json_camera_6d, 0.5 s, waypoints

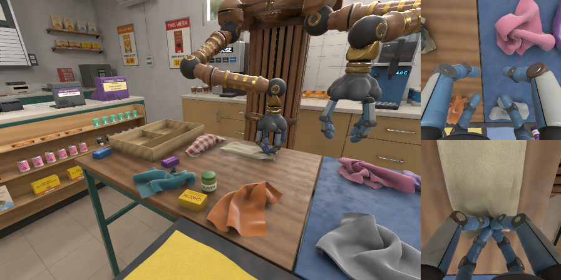R 279 49 889, 2 94 35, 98 -8 15, 12, tips 0 -17 175, 12 0 173, -1 15 174, -7 0 170. L 426 -25 611, 2 93 35, 98 -8 17, 70, tips 0 45 179, 45 0 179, 0 -45 179, -44 0 179. Base. Camera 391, -2 -93 -36
{"right": {"position": [0.279, 0.049, 0.889], "rotation": [-0.173, -0.345, 0.923, 0.985, -0.081, 0.155], "gripper": 0.012, "thumb": [0.000, -0.017, 0.175], "index": [0.012, 0.000, 0.173], "middle": [-0.001, 0.015, 0.174], "ring": [-0.007, 0.000, 0.170]}, "left": {"position": [0.426, -0.025, 0.611], "rotation": [-0.188, -0.345, 0.920, 0.982, -0.083, 0.169], "gripper": 0.070, "thumb": [0.000, 0.045, 0.179], "index": [0.045, 0.000, 0.179], "middle": [0.000, -0.045, 0.179], "ring": [-0.044, 0.000, 0.179]}, "base": [0.000, 0.000, 0.000]}

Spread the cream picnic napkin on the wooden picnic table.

{"right": {"position": [0.280, 0.052, 0.890], "rotation": [-0.172, -0.347, 0.922, 0.985, -0.079, 0.154], "gripper": 0.000, "thumb": [0.000, -0.007, 0.171], "index": [0.000, 0.000, 0.167], "middle": [0.000, 0.001, 0.167], "ring": [-0.002, 0.000, 0.168]}, "left": {"position": [0.426, -0.025, 0.611], "rotation": [-0.188, -0.345, 0.919, 0.982, -0.083, 0.169], "gripper": 0.069, "thumb": [0.000, 0.045, 0.179], "index": [0.044, 0.000, 0.179], "middle": [0.000, -0.044, 0.179], "ring": [-0.044, 0.000, 0.179]}, "base": [0.000, 0.000, 0.000]}
